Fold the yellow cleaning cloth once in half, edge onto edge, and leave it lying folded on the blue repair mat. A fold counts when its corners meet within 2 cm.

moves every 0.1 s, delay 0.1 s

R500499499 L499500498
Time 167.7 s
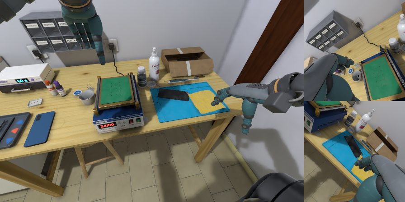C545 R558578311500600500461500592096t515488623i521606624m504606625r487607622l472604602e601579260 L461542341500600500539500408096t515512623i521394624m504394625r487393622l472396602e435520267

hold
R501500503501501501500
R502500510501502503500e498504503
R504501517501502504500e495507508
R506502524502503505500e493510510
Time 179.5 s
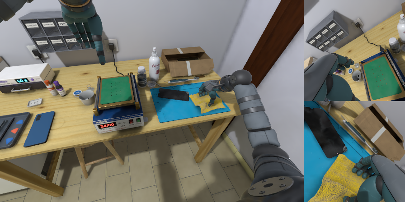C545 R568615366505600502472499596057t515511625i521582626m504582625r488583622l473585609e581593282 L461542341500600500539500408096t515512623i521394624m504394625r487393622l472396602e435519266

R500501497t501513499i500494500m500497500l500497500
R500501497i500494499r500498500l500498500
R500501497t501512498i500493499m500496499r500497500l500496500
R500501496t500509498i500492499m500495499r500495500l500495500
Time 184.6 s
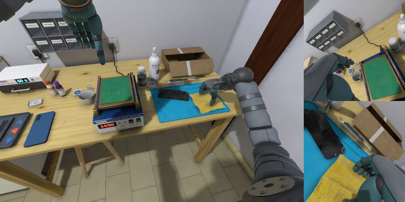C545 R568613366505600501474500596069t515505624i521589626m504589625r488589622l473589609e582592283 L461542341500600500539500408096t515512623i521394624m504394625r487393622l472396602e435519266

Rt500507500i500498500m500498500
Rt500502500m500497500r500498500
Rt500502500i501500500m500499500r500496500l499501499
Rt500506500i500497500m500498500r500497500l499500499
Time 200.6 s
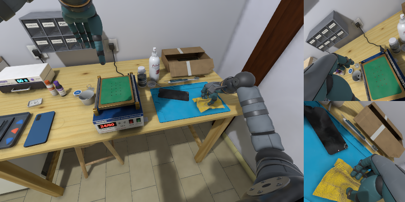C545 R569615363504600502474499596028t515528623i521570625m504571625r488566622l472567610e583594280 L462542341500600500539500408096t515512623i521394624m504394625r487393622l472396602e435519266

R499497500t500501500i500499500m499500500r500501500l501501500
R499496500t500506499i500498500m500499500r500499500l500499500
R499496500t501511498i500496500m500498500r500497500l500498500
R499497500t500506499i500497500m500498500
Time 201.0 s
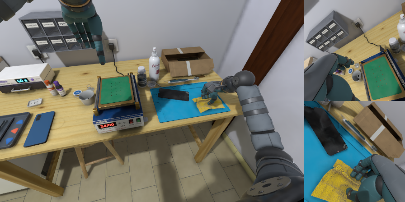C545 R569615363505600502474500596024t515530623i521568625m504570625r488567622l472568610e583593280 L461542341500600500539500408096t515512623i521394624m504394625r487393622l472396602e435519266

Rt500497501i500499500m500498500r500497500l500497500
R500498499t499496502i500497500m500496500
hold
Rt500498500i500501500m500501500r500498500l500498500
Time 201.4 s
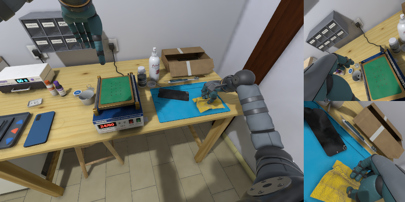C545 R569614364505600502474500596019t515531624i521565625m504566625r488563622l472566610e583593281 L461542341500600500539500408096t515512623i521394624m504394625r487393622l472396602e435519266

Rt500505499i500498500m500499500r500497500l500497500
Rt500499500i500501500m500501500r500500499l500500499
R499498499t500500501m500499500r500499500l500499500
R496496500t500498500r500502500l500502500
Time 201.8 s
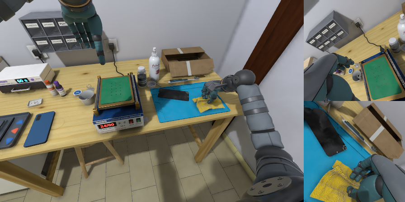C545 R569614364504600502474500596018t515532624i521564625m504565625r488562621l472564609e583593281 L461542341500600500539500408096t515512623i521394624m504394625r487393622l472396602e435519266

R493495500t500498500i500501500m500501500r500503500l500503500
R488495499t500497500i500501500r500505500l500504500
R484496498
R483499496r500502500
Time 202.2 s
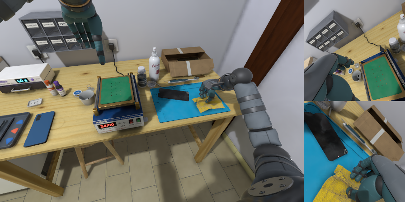C545 R565612364505600502474500596022t515529624i521565625m504566625r488565622l472567609e582593282 L461542341500600500539500408096t515512623i521394624m504394625r487393622l472396602e435519266

R486502495t500501500i500501500r500499500l500499500
R491505496t501506499i500499500m500499500
R496505497t500503500i500498500m500497500r500497500l500497500
R499503498t500502500i500496500m500496500r500497500
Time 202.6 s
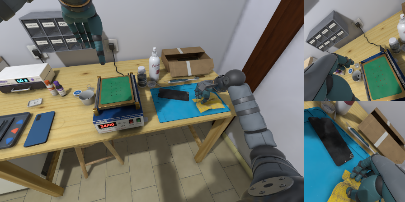C545 R560614363505600502474499596019t515531624i521565625m504566625r488565622l472567609e580594282 L462542341500600500539500408096t515512623i521394624m504394625r487393622l472396602e435519266

R500501499t500501500i500499500m501500500r500496500l501496500
Rt500499500m500500501r500499500l501499500
Rt500499500m500500501r500498500l500498500
Rt500504499i500498500m500498500r500497500l500497500
Rt500502500m500496499r500498500l500498500
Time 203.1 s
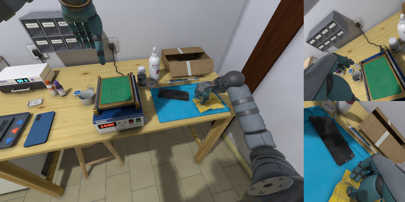C545 R560614363505600502474500596018t515531624i521564625m504564626r488562622l473563609e580595282 L462542341500600500539500408096t515512623i521394624m504394625r487393622l472396602e435519266

Rt500503500i500496500m500496499
Rt500499500i501500500m500499500r500497500l500498500
Rt500498500r500499500l500499500
Rt500499500i500501500r500498500l500498500
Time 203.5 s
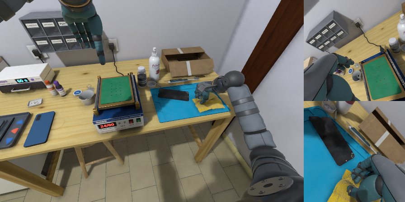C545 R560614363505600502474500596011t515534624i521561625m504560625r488559622l473561609e580595282 L462542341500600500539500408096t515512623i521394624m504394625r487393622l472396602e435519266

Rt500505499i499497499m500499499r500498500l500498500
Rt501509498i499495499m500497499
Rt501510497i500494499
hold
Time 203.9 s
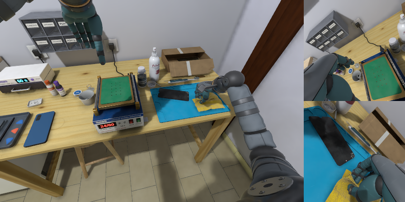C545 R560614363505600502474500596007t515537623i521559624m504560624r488557622l472558609e580595282 L461542341500600500539500408096t515512623i521394624m504394625r487393622l472396602e435519266

Rt499494502i500502501m500501501r500503500l500503500
Rt499495502r500499500l500499500
Rt500501500i500499500m500499500r500498500
Rt500497501i500501500m500501500r500499500l500499500
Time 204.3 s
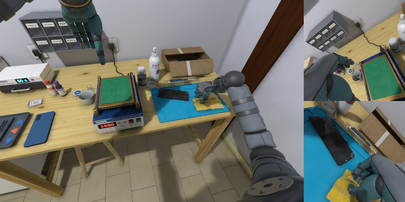C545 R560614363505600502474500596007t515537623i521558625m504559625r488557622l472559609e580595282 L461542341500600500539500408096t515512623i521394624m504394625r487393622l472396602e435519266

Rt500500501i500498500m500497500r500501500l500501500
Rt500499501i500501500m499500500r500499500l500498500
Rt500498501i500501501r499500500l500499500
Rt499500500i500501500m500500501r500498500
Rt500505499i500498500m501498500r500497500l500498500
Rt501510497i500495498m501497499
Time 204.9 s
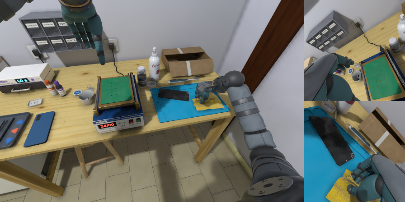C545 R560614363505600502474500596007t515536624i521559625m504558625r487555622l472557609e580595282 L461542341500600500539500408096t515512623i521394624m504394625r487393622l472396602e435519266

Rt501511496i500494498m500497498
Rm500497499r500499500l501499500
Rt501506498
R499498498
R499497499
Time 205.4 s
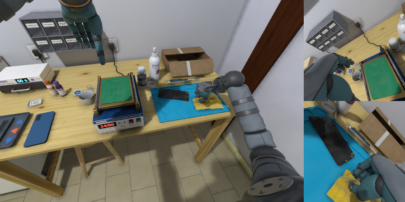C545 R560614363505600502474500596000t516542623i521556624m504555625r487552622l473554609e580595282 L462542341500600500539500408096t515512623i521394624m504394625r487393622l472396602e435519266

R500494499l500499500
R500491499
R499488500
R499486501
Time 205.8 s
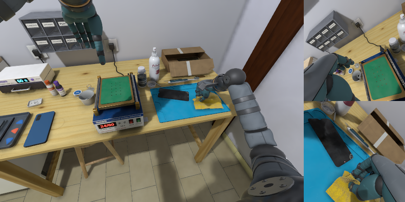C545 R560612363505600502474500596000t516542623i521556625m504555625r487552622l473554609e580594282 L462542341500600500539500408096t515512623i521394624m504394625r487393622l472396602e435519266

R499487501
R499490501
R499494500
hold
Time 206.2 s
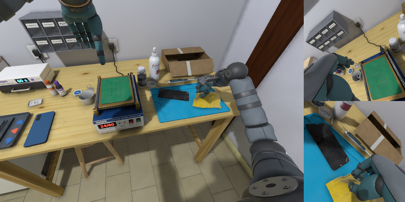C545 R559607364505600502474499596000t516542623i521556625m504555625r487552622l473553609e580592285 L461542341500600500539500408096t515512623i521394624m504394625r487393622l472396602e435519266

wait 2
R500500497
R500501496
R500501496t500503499i500498499m500501500r500502500l500502500
R500500496t500496501i500501500m500503500r500505500l500506500
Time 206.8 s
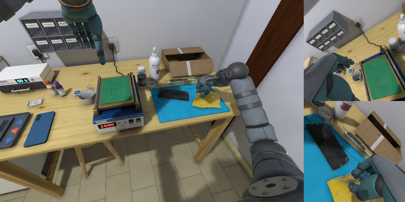C545 R560607364505600502474500596000t516542623i521556625m504555625r487552622l473553609e581592285 L461542341500600500539500408096t515512623i521394624m504394625r487393622l472396602e435519266

Rt499489502i500507501m500508501r500508499l500507500
Rt499488502i500507501r500508500l499509500
R500500498r500507500l500507500
Rl500505500
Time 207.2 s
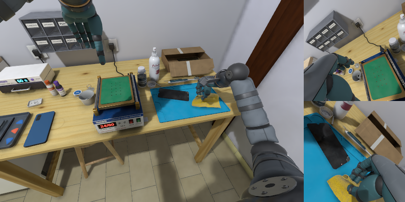C545 R560607363504600502474499596013t515534624i521561625m504562625r487560621l472561609e581592284 L461542341500600500539500408096t515512623i521394624m504394625r487393622l472396602e435519266

hold
Ri500501500m500501500r500502500l500502500
R500498499501500500500t500497500i500503500m500503500r500503500l500503500
R501498499502501500500t500499500i500501500m500502500r500502500l500501500
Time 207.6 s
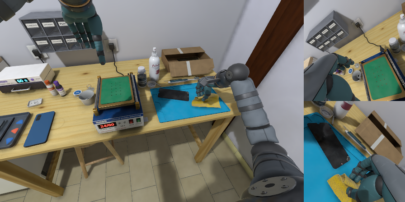C545 R560608363505600502474499596018t515530625i521563625m504563626r487564621l472566609e581592284 L461542341500600500539500408096t515512623i521394624m504394625r487393622l472396602e435519266

R503497499504502501500t500495500i500505500m500505500r500505500l500505500
R506497499506504501500t500498500i500501500m500502500r500501500l500502500
R509498499507505501500t501494500i500506500m500506500r500506500l500506500
R511498500508505502500t501499500i500501500m500501500r500501500l500501500e498511489
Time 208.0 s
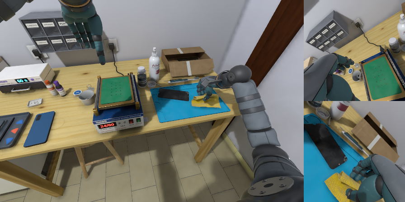C545 R561607363504600507477494597026t514526625i521567625m504568626r487568621l472570609e581594282 L462542341500600500539500408096t515512623i521394624m504394625r487393622l472396602e435519266

R512499500509504502500t500494500i500506500m500506500r500506500l500506500e496512488
R511500500509504501500t500499500i500501500m500501500r500501500l500501500e497510487
R508500500508503501500t500493500i500506500m500506500r500506500l500506500
R506500500505503501500i500505500
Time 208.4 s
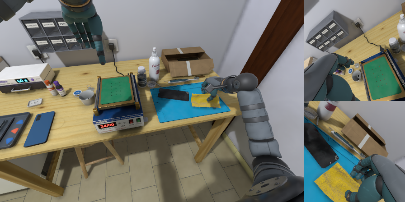C545 R566607364502598520484481597035t515522625i521572626m504572626r487573622l472575610e581598276 L462542341500600500539500408096t515512623i521394624m504394625r487393622l472396602e435519266

R503500500r500504500
R501499499501500500500
hold
hold
